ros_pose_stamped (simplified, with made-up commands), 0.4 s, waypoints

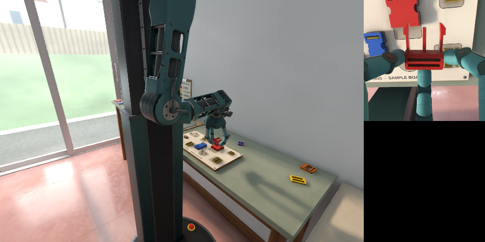R -5 248 90, -6 10 -99, 81 -57 -11, 33, tips 0 -35 152, 30 17 152, -4 2 151. Base. Camera 458 -289 463, -74 56 -36, 60 80 0
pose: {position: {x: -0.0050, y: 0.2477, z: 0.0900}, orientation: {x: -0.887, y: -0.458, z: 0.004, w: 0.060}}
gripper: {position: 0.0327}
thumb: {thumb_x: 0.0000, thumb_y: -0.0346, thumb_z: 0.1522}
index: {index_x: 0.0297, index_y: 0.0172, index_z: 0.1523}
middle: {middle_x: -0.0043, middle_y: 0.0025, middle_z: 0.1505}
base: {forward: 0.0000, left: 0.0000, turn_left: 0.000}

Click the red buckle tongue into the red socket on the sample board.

pose: {position: {x: -0.0387, y: 0.2379, z: 0.0804}, orientation: {x: -0.870, y: -0.492, z: 0.025, w: -0.028}}
gripper: {position: 0.0180}
thumb: {thumb_x: 0.0000, thumb_y: -0.0263, thumb_z: 0.1498}
index: {index_x: 0.0181, index_y: 0.0099, index_z: 0.1485}
middle: {middle_x: 0.0017, middle_y: -0.0015, middle_z: 0.1465}
base: {forward: -0.0001, left: 0.0000, turn_left: 0.001}
